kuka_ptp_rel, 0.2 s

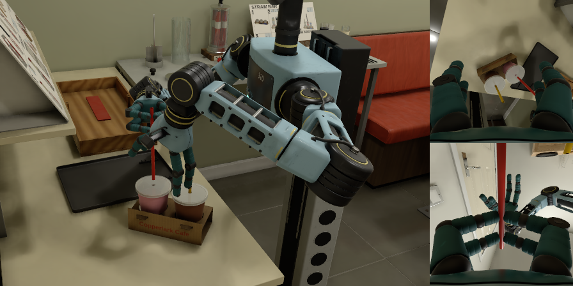R joints 37 18 -42 110 -87 43 50, 425 134 295, 4 100 0, -100 4 1, 2, tips 19 -9 108, 19 9 109, -19 9 108, -19 -9 108. L joints 87 80 -62 118 -75 92 -9, 428 285 271, 22 -27 -94, 60 -72 35, 112, tips 19 65 131, 19 -66 132, -19 -66 131, -19 66 131. Torso joints 685. Base. Camera 544 1107 769, -24 -85 -47, -97 24 5

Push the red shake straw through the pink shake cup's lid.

R: PTP_REL {A1 -0.39, A2 -0.32, A3 -0.33, A4 -0.53, A5 0.02, A6 -0.22, A7 -0.88}
R: GRIP(0.0)
